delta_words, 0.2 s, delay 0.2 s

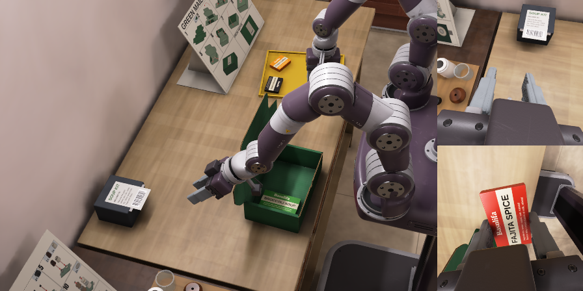R 213 1297 1377, -3 100 -3, 100 2 -3, 54. L -151 1267 967, -74 67 8, 25 16 96, 40. Base. Camera 1489, -6 75 66, 100 7 0

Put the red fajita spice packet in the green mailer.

R left 32 up 10 near 106 tipnear 1 ccw 31 tipleft 2 close 2 L right 0 B500500500
